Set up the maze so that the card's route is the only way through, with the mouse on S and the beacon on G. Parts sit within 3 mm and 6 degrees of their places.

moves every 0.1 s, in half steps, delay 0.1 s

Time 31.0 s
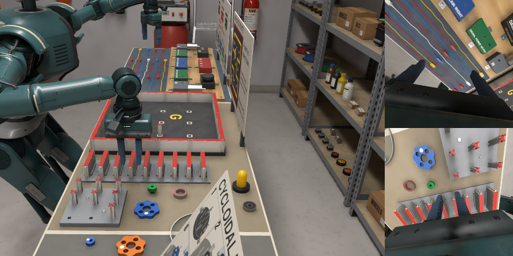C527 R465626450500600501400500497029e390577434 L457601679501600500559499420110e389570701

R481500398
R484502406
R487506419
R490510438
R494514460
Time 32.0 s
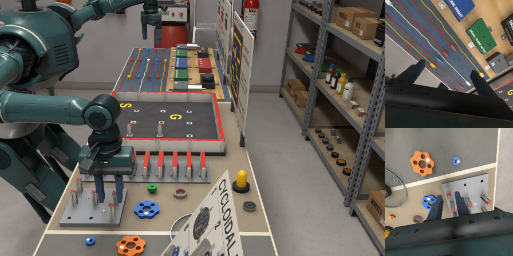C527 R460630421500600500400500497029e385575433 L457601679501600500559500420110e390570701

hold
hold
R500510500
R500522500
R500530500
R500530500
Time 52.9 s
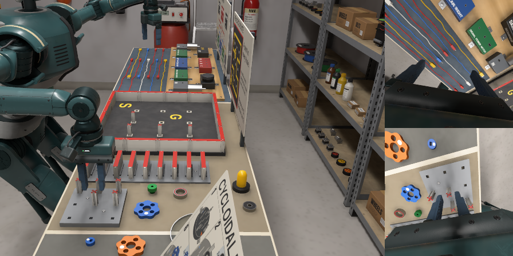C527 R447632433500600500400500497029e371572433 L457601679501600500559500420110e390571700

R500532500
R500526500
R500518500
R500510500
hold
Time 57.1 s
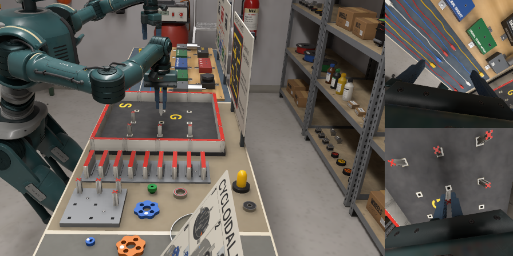C527 R478630552501600500400501497011e449584482 L457601679500600500559500420110e390571700

R499512498
R499506498
hold
hold
hold
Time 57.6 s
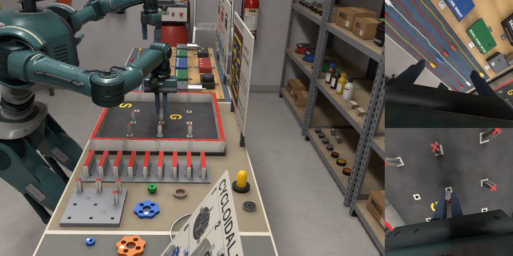C527 R478633552501600500400501497011e448585482 L457601679500600500559500420110e390571700

hold
R500502500
R500506500
R500510500
R500510500
R500510500
R500510500
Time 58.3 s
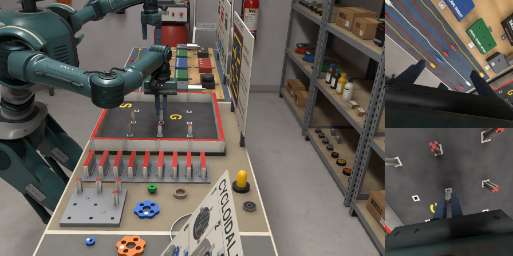C527 R478635552501600500400501497011e448586482 L457601679501600500559500420110e390571700

R500510500
R501510502
R501510502
R500508500
R500506500
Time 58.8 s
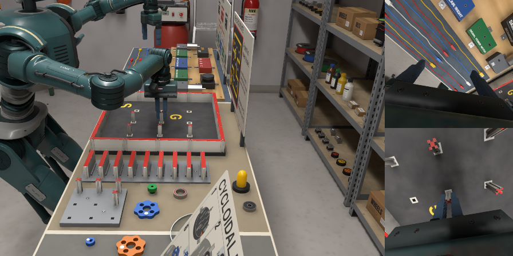C527 R478638552501600500400501497011e448587482 L457601679501600500559500420110e390571700

hold
hold
R500502500500500500518
hold
hold
hold
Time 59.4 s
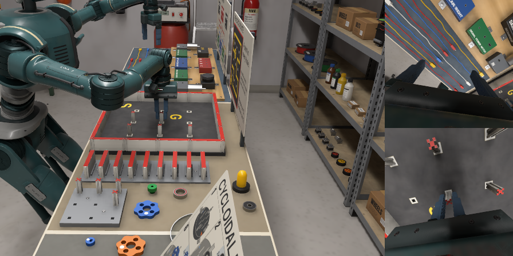C527 R478638552501600500400501497026e448587482 L457601679500600500559500420110e390571700

hold
hold
R500488500
R500468500
R500452496
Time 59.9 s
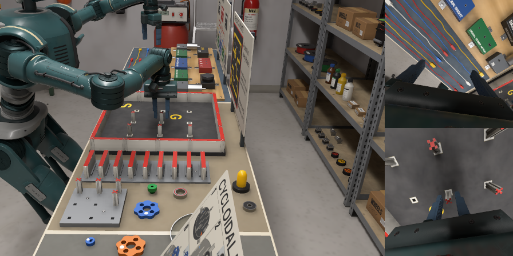C527 R478635552501600500400501497029e448586482 L457601679500600500559500420110e390571700

R499448485
R494458462
R489474430
R486488405
R484498399
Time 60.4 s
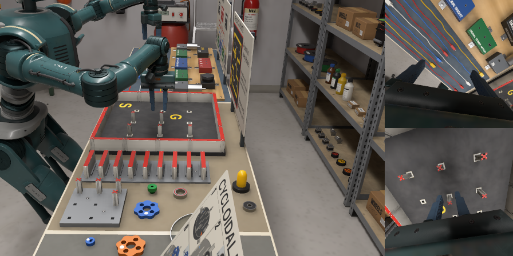C527 R476626537501600500400501497029e443581470 L457601679501600500559499420110e390571700

R482500396
R483500397499498503500
R484502395
R485500397
R483500397
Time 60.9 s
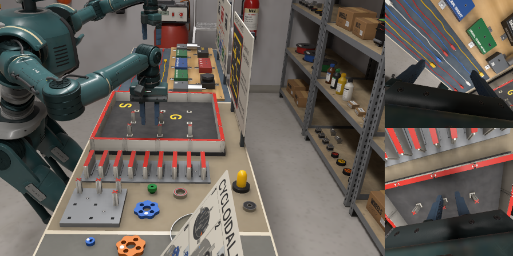C527 R471626509500600500400500496029e425581449 L457601679500600500559499420110e390571700

R482500396
R484500395e422486452
R485500397e428484463
R484500395
R484500395500502500500
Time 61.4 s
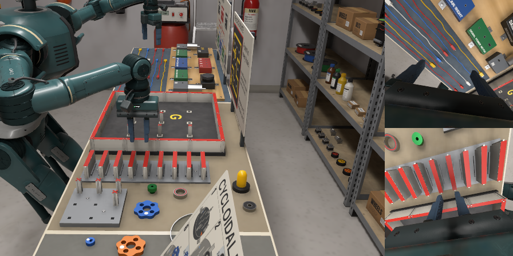C527 R467626480500600500400500496029e404578437 L457601679501600500559499420110e389570701

R484500395
R484500395
R484500395
R485500397
R485502401
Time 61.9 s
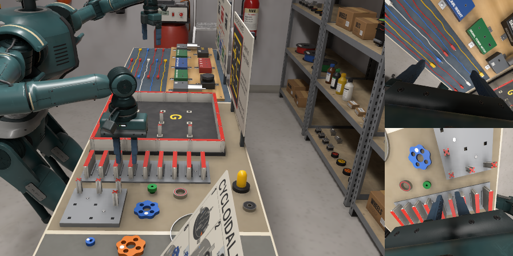C527 R462626451500600501400500497029e389575433 L457601679501600500559499420110e389570701

R486504411
R488508428
R493514452
R496516472
R498512490
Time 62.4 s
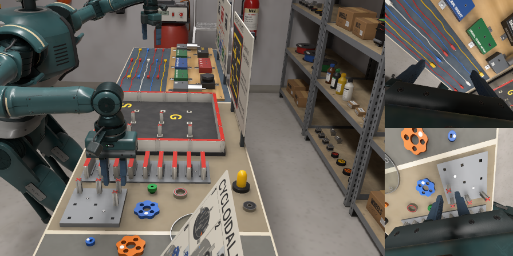C527 R460629434500600501400500497029e384574433 L457601679501600500559499420110e389570701

R501508497
hold
hold
hold
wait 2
R500510500
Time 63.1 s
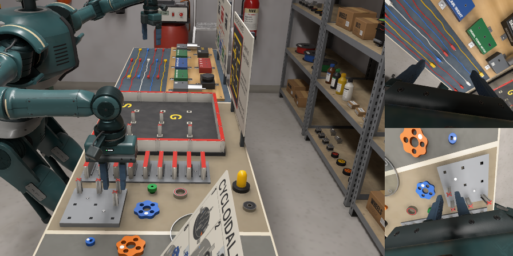C527 R460630433500600500400500497029e384574433 L457601679501600500559500420110e389570701

R498522501
R498530501
R500530500
R500526500
R500520500
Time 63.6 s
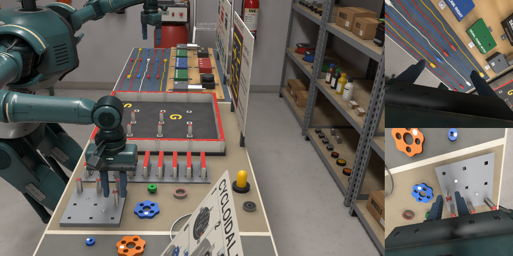C527 R459637434500600500400500497029e384575433 L457601679500600500559500420110e389570701

hold
R500504500
hold
R500500500500500500471
hold
hold
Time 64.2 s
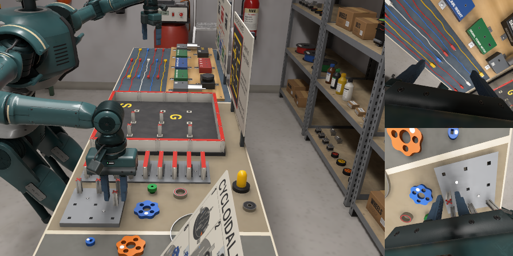C527 R460638434500600500400500497022e384575433 L457601679501600500559500420110e389570701

hold
hold
hold
R500492500
R500480500
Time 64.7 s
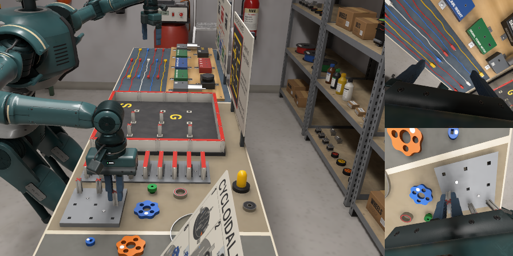C527 R460637434500600500400500497011e384575433 L457601679500600500559500420110e389570701

R500462500
R501442502
R505436513
R513448536
R522468560
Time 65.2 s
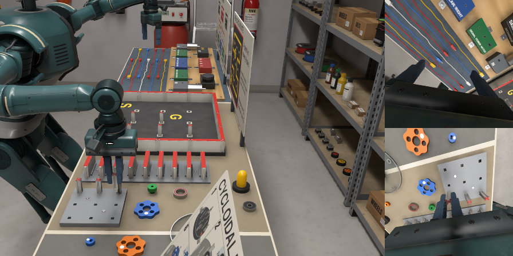C527 R461624437500600500400500497011e386574433 L457601679501600500559500420110e389570701

R530486581
R535494594
R537498599e557506511
R536500597e561502516
R536500597
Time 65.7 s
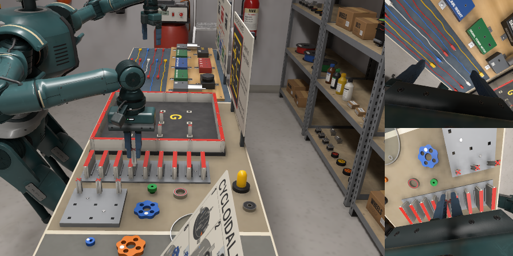C527 R470621462500600500400500497011e400576436 L457601679500600500559500420110e390571700

R534500596
R534500598
R534502596
R536500596
R536500596
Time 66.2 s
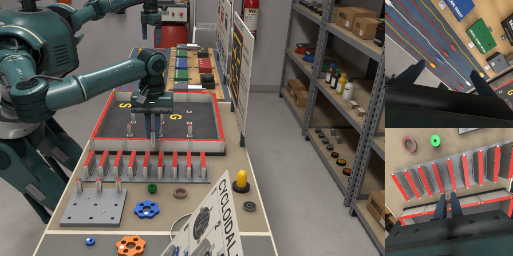C527 R480621489500600500400500497011e419579445 L457601679501600500559500420110e390571700

R536500597
R536500597
R536500596
R534500598
R534500598
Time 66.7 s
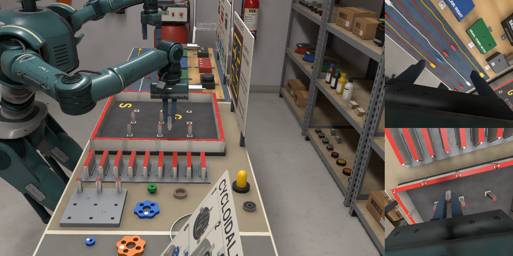C527 R490622516500600500400500497011e438580462 L457601679500600500559500420110e390571701

R536500596
R536500596
R536502596
R536506596
R531516584
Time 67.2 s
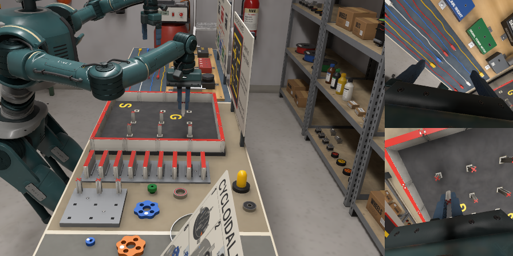C527 R499622543499600500400499497011e451579486 L457601679500600500559500420110e390571701

R524534564
R515544539
R506542517
R501530504
R500518500
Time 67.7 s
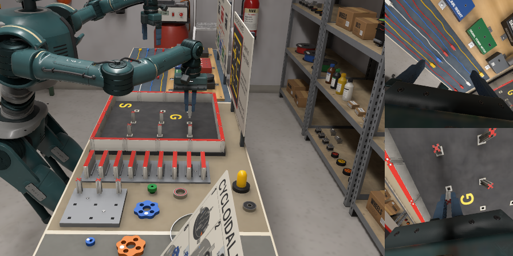C527 R503632552500600500400500497011e453583496 L457601679501600500559500420110e390571700

R499510498
hold
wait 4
R500502500
R501506502
R501510502
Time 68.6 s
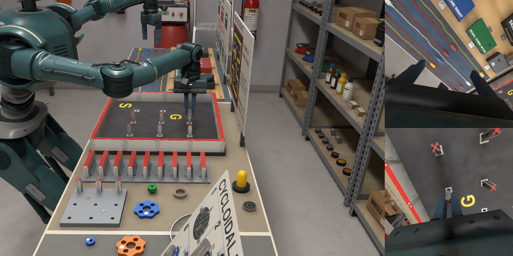C527 R503633552500600500400500497011e453584496 L457601679501600500559500420110e390571701

R500510500
R500510500
R500510500
R500510500
R500510500
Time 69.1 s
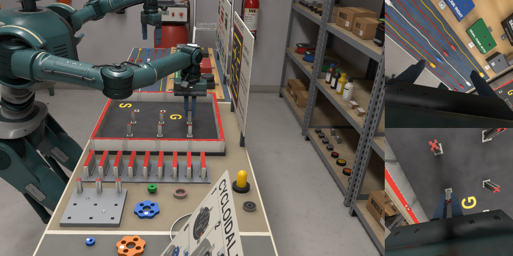C527 R503636552500600500400500497011e452585496 L457601679501600500559500420110e390571701

R500510500
R500508500
R500506500
hold
hold
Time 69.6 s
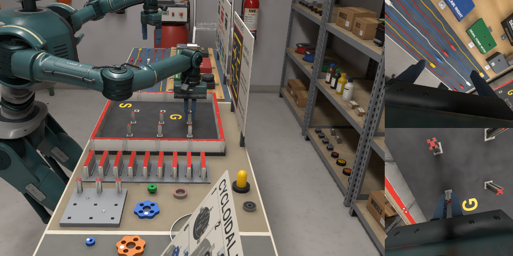C527 R503638552500600500400500497011e452586496 L457601679501600500559500420110e390571701

R500502500500500500518
hold
hold
hold
hold
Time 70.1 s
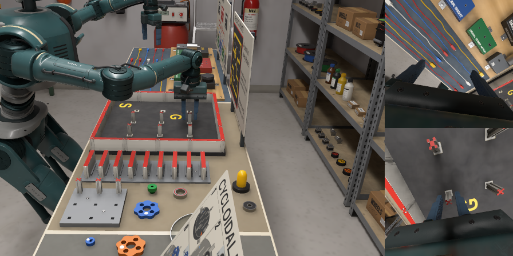C527 R503638552500600500400500497029e452586496 L457601679500600500559500420110e390571701

hold
R500488500
R500468500
R497454497
R494448489
R481456471
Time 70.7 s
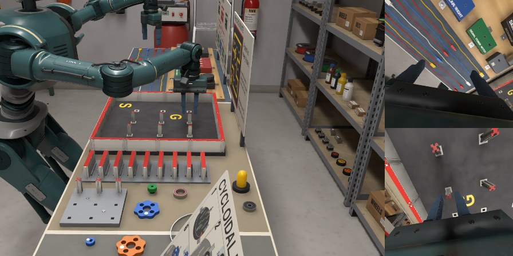C527 R502629551501600500400501497029e452582494 L457601679501600500559500420110e390571701

R465472445
R452488424
R444496414
R444500412
R444502414
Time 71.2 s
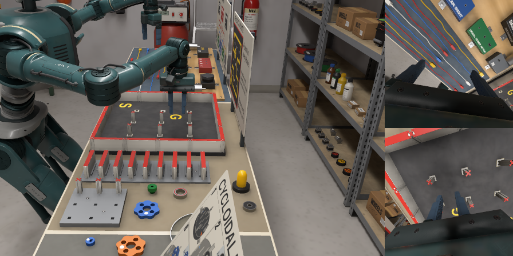C527 R490625531501600500400501497029e444582472 L457601679500600500559499420110e390571701

R444502414
R444502414
R444502412
R444502412
R444500414e423486437
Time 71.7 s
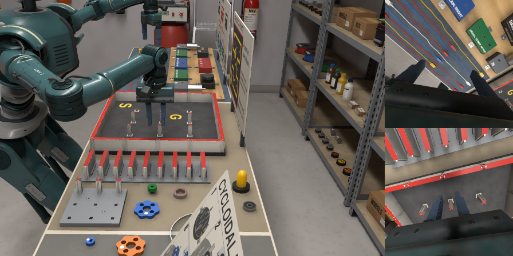C527 R474626508501600500400501497029e426582450 L457601679500600500559499420110e390571701

R444500412
R444500412
R444500414
R444500414
R444500414
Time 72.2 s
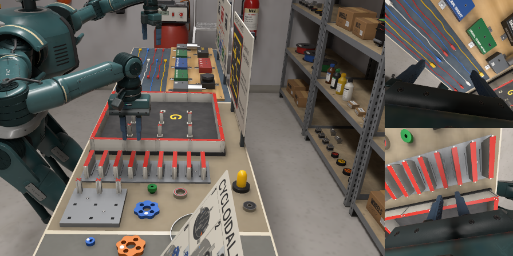C527 R459626484501600500400501497029e400578436 L457601679500600500559499420110e390571701

R444500414
R444500414
R444500414
R446500413
R448502417e416484504
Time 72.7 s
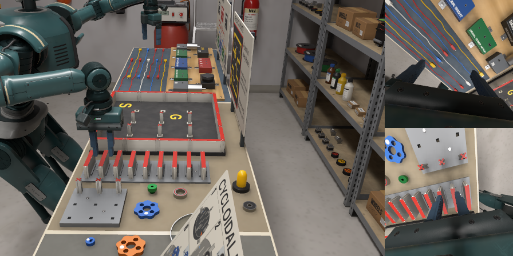C527 R443626460500600500400500497029e372571433 L457601679500600500559499420110e390571701

R454504428
R462508439
R475514460
R485516478
R494512489
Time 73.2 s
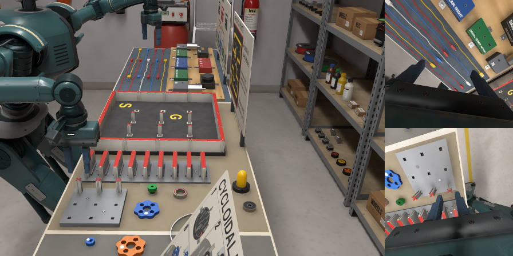C527 R434628446500600500400500497029e360569434 L457601679501600500559500420110e389570701

R499508496
hold
hold
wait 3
R501510502
R500522500
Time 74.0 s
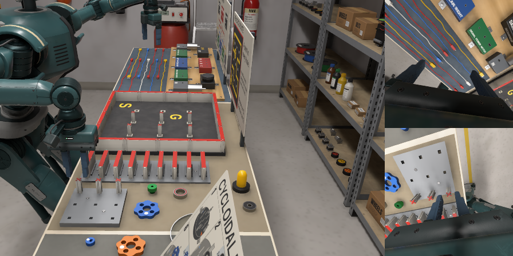C527 R434630445500600500400500497029e360569434 L457601679501600500559500420110e389570701

R500530500
R500530500
R500526500
R500518500
R500510500
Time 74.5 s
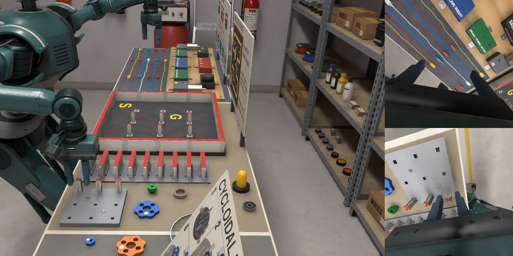C527 R434637445500600500400500497029e361568434 L457601679501600500559500420110e389570701

hold
hold
R500500500500500500471
hold
hold
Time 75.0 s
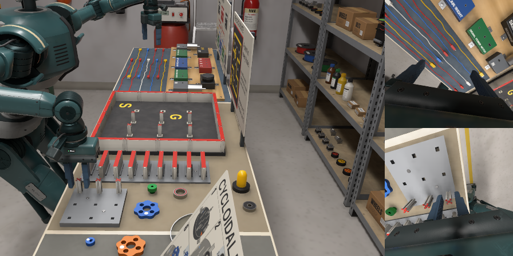C527 R434638445500600500400500497019e361568434 L457601679501600500559500420110e390570701

hold
hold
hold
R500498500
R500486500
R500470500
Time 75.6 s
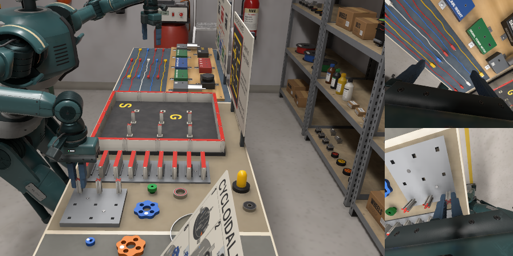C527 R434637445500600500400500497011e361568434 L457601679500600500559500420110e389570701

R501450502
R502434506
R507440530e507510497
R511458558
R517480581
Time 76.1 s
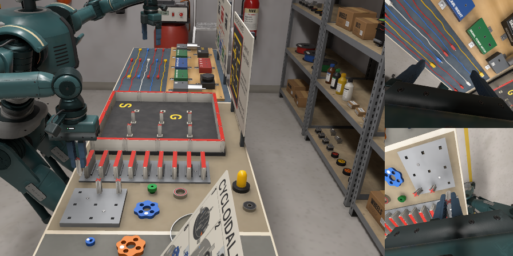C527 R436622452500600500400500497011e362570434 L457601679500600500559500420110e390571701

R520494599
R520500606
R522500605
R520500606
R519500604
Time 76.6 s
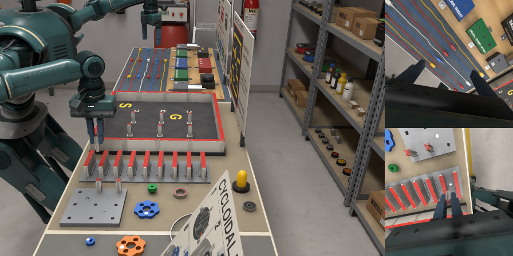C527 R441621480500600500400500497011e383574433 L457601679501600500559500420110e390571700

R518502606e610520519
R518502604e612514531
R516500605
R516500607
R516500605
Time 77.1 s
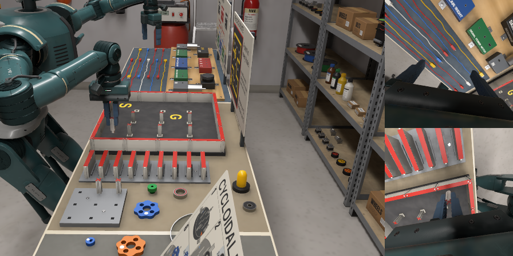C527 R446622509500600500400500497011e414579442 L457601679500600500559500420110e390571701

R513500604
R512500607
R512500607
R511500605e576498595
R510500607e567490594
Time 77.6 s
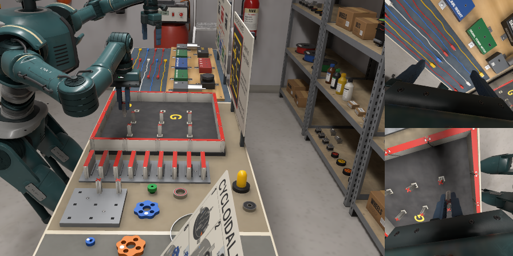C527 R449622539500600500400500497011e440581465 L457601679501600500559500420110e390570700

R508500608e557472596
R508500606e548474600
R508502606e539486605
R508508602
R506524585
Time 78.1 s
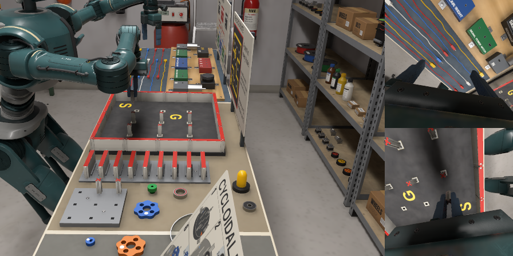C527 R452622568500600500400500497011e452577493 L457601679501600500559500420110e390571700

R503542561
R502544529
R503536507
R502524499
R500514500
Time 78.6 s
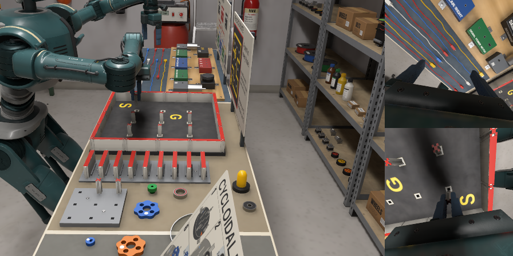C527 R452632576501600500400501497011e453582500 L457601679501600500559500419110e390571700

hold
hold
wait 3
R502502499
R500508500
R499510498
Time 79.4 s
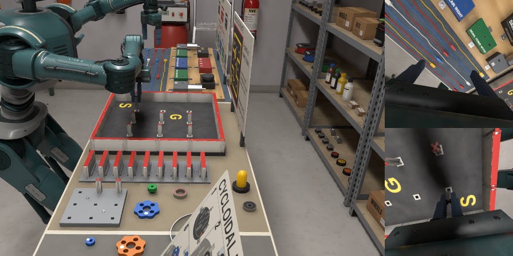C527 R452633576501600500400501497011e453583500 L457601679500600500559500420110e390571700

R499510498
R500510500
R500510500
R500510500
R500510500
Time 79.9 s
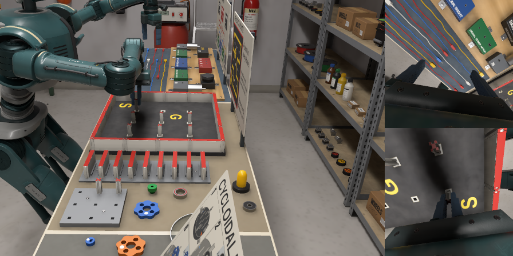C527 R452636576501600501400501497011e453584500 L457601679501600500559500420110e390571700

R500510500
R500510500
hold
hold
R500504500498500501518
hold
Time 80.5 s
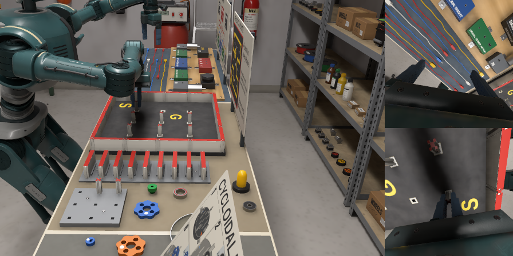C527 R452638576501600500400501497011e453585500 L457601679501600500559500420110e390571700

hold
hold
R500496500
R500478500
R499458498
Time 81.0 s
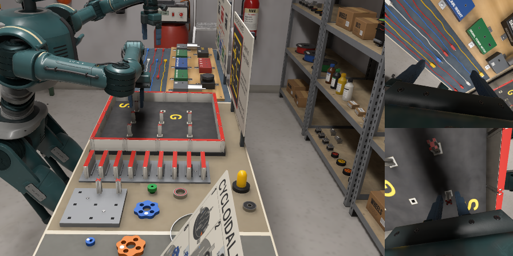C527 R452637576500600500400500497029e453584500 L457601679500600500559500420110e390571700

R499448492
R500450477
R497464446
R496482416
R496494399
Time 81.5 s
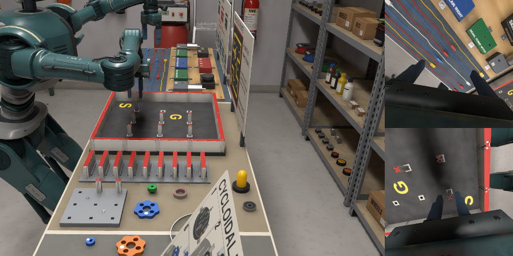C527 R452626567501600500400501497029e451579489 L457601679501600500559499420110e390571700

R495500395500500500500
R496500397
R495500395
R495500395
R495500395
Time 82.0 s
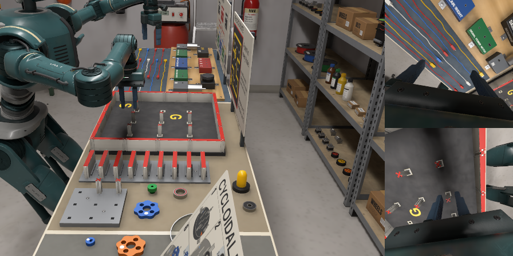C527 R451625538501600500400501497029e437579461 L457601679501600500559499420110e390571700

R496500397
R496502397
R497502394e405488429
R497500394
R495498395
